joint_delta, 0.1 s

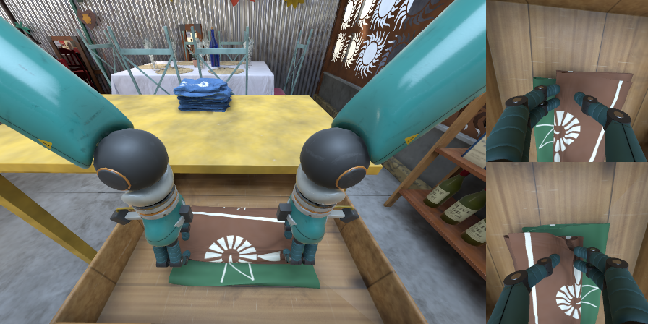R joints 94 31 -127 102 -110 37 101, 362 -103 703, 5 2 -100, -100 -1 -5, 20, tips 0 -19 146, 12 18 146, -12 18 147. L joints 90 37 -122 105 -113 42 99, 358 128 704, 5 0 -100, 100 0 5, 19, tips 0 19 145, 12 -17 147, -12 -18 146. Torso joints 485. Base. Head 0 38. Camera 194 0 1054, 79 0 -62, 0 -100 0

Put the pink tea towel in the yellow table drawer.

R499500500500508499494499t500500500i500499500m500501500 L500500500498510499492499t500500500i500500500m500500500 B500500500 E500499
